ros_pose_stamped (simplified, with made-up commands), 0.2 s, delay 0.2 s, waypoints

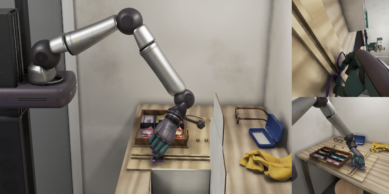R 476 -218 18, -56 1 -83, -6 -100 3, 9, tips 17 29 107, 18 63 108, 6 44 74, -10 40 66, -21 39 60. Base. Camera 469 -1728 731, -1 95 -31, 100 1 -1
pose: {position: {x: 0.4763, y: -0.2179, z: 0.0183}, orientation: {x: 0.956, y: -0.033, z: -0.292, w: 0.006}}
gripper: {position: 0.0093}
thumb: {thumb_x: 0.0167, thumb_y: 0.0288, thumb_z: 0.1065}
index: {index_x: 0.0179, index_y: 0.0626, index_z: 0.1081}
middle: {middle_x: 0.0064, middle_y: 0.0437, middle_z: 0.0740}
ring: {ring_x: -0.0095, ring_y: 0.0402, ring_z: 0.0659}
little: {little_x: -0.0209, little_y: 0.0392, little_z: 0.0597}
base: {forward: 0.0000, left: 0.0000, turn_left: 0.000}

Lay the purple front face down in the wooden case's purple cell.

pose: {position: {x: 0.4752, y: -0.2170, z: 0.0207}, orientation: {x: 0.956, y: -0.027, z: -0.291, w: 0.006}}
gripper: {position: 0.0000}
thumb: {thumb_x: 0.0177, thumb_y: 0.0338, thumb_z: 0.1045}
index: {index_x: 0.0189, index_y: 0.0566, index_z: 0.1051}
middle: {middle_x: 0.0065, middle_y: 0.0437, middle_z: 0.0710}
ring: {ring_x: -0.0095, ring_y: 0.0402, ring_z: 0.0629}
little: {little_x: -0.0209, little_y: 0.0392, little_z: 0.0577}
base: {forward: -0.0002, left: 0.0002, turn_left: 0.000}
